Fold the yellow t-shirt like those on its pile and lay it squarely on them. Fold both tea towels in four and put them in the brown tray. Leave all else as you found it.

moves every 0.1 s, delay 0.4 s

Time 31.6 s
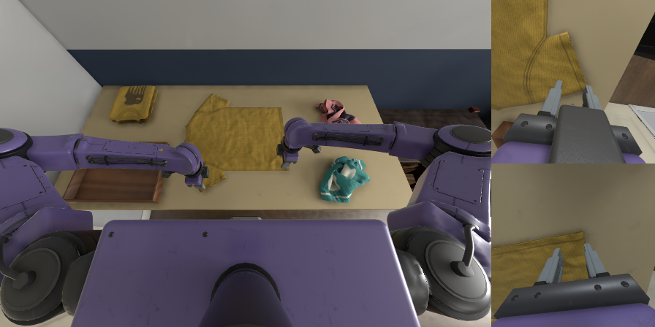C566 R542661325500600500500500400042e613577292 L457661302500600500500500400042e383571286 E500566

R501513500 L499513499
R500508500 L500509500
R500506500 L500507500
R500505500 L500505500
hold
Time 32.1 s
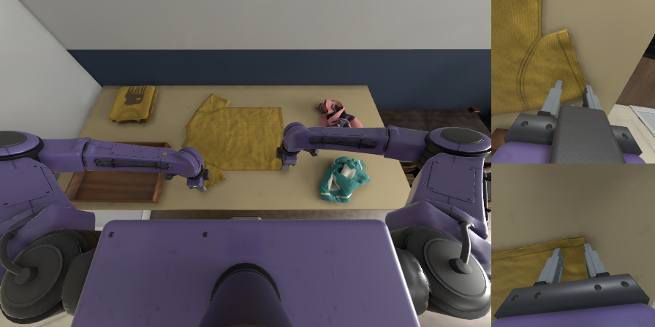C566 R542668325500600500500500400042e612579293 L456668302500600500500500400042e384574286 E500566

hold
hold
hold
R500502501499500500494 L500503501499500500494
R500501503499500500490 L500502503499500500490
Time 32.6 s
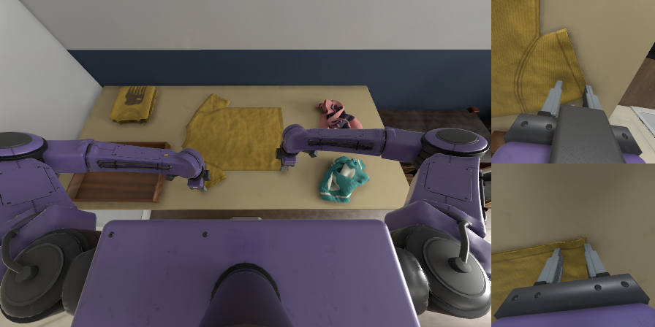C566 R543670326500600501500501400042e612580294 L456670303500600501500501400042e384575287 E500566

R500501504 L500502504
R500501505499500500492 L500502505500500500493
R500501505 L500502505
R500501505500500500495 L499502505500500500494
R500502505 L499502506
R500502505500500500494 L499502506500500500494
